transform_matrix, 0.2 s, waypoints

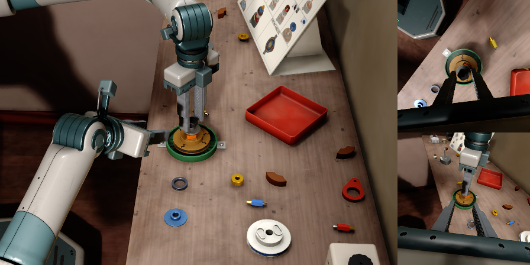R 519 -206 155, 47 67 -57, 82 -58 0, 46. L 612 -88 78, 0 0 -100, 74 67 0, 39. Base. Camera 513 -1127 951, 8 75 -66, 99 -11 0
right matrix: 0.330 0.817 0.473 0.519 0.467 -0.577 0.670 -0.206 0.820 -0.001 -0.572 0.155; gripper: 0.046
left matrix: -0.667 0.745 -0.004 0.612 0.745 0.667 0.000 -0.088 0.003 -0.002 -1.000 0.078; gripper: 0.039
base: 0.000 0.000 0.000

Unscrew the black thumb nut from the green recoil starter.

right matrix: 0.331 0.817 0.473 0.519 0.466 -0.577 0.670 -0.206 0.820 -0.001 -0.572 0.155
left matrix: -0.459 0.889 -0.004 0.613 0.889 0.459 0.002 -0.088 0.004 -0.003 -1.000 0.078
